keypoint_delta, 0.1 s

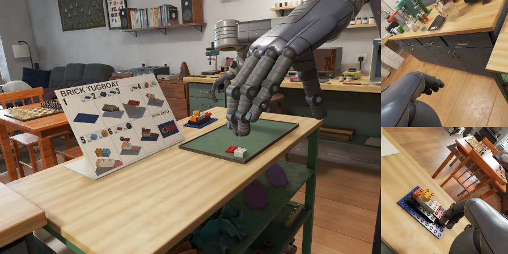R 132 282 1352, 0 100 1, -89 -1 46, 51, tips 15 13 124, 24 79 125, 6 80 125, -10 41 63, -21 39 59. L 106 101 363, 0 100 0, 97 0 26, 96, tips 15 12 123, 21 -106 124, 4 -106 125, -13 -107 122, -28 -104 102. Base. Camera 396, -2 29 96, 100 6 0

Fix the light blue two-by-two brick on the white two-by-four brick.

R549509502505499501493500496t500500500i500500500m500501500r500500502l501501500 L500500500500500500500500500
